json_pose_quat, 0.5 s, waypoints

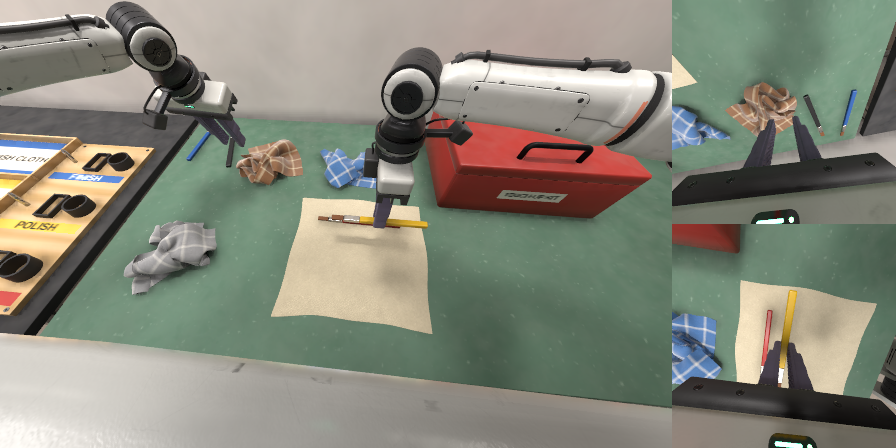R 443 -53 880, 0 0 -100, -100 1 0, 13. L 620 311 920, 43 0 -90, 6 100 3, 32. Base. Head 6 54. Camera 142 7 1268, 58 6 -81, 10 -99 0
{"right": {"position": [0.443, -0.053, 0.880], "rotation": [0.003, 0.703, -0.711, -0.001], "gripper": 0.013}, "left": {"position": [0.620, 0.311, 0.920], "rotation": [0.219, 0.035, 0.975, 0.008], "gripper": 0.032}, "base": [0.000, 0.000, 0.000], "head": [0.101, 0.949]}

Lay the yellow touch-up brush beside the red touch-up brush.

{"right": {"position": [0.452, -0.019, 0.856], "rotation": [-0.003, 0.703, -0.711, -0.001], "gripper": 0.007}, "left": {"position": [0.663, 0.366, 0.912], "rotation": [0.265, -0.103, 0.958, 0.033]}}
